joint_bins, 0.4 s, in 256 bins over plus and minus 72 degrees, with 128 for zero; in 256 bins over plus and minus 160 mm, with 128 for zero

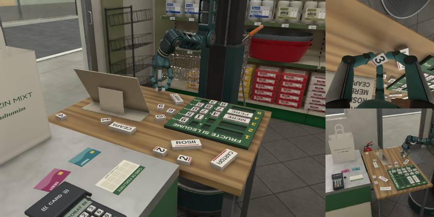R joints 1 -6 111 -33 -92 -98, 381 -49 52, 14 11 -98, -10 99 10, 32, tips 0 -24 153, 23 13 153, -20 12 153. Torso joints 811. Base. Camera 1302 751 500, -69 -59 -42, -65 76 0

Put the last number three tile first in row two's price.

120 127 133 152 110 190 31 128 128 128 128 128 128 128 128 128 128 128 128 128
